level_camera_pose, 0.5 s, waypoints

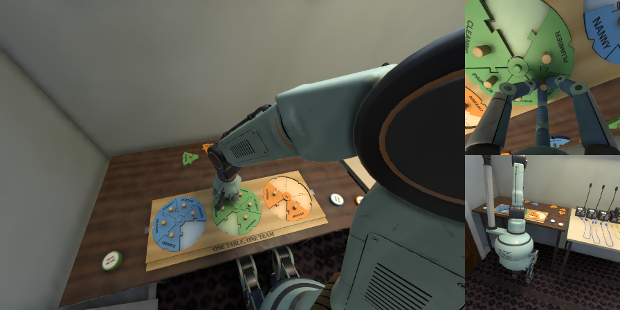R -18 549 264, -1 100 1, -71 -1 71, 9, tips 0 -12 146, 13 8 146, -9 5 147. Base. Head -13 50. Camera 1367, 0 76 65, 100 0 0
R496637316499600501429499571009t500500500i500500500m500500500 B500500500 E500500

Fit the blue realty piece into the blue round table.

R496637316499600501429499571016t500495500i501501500m495503500
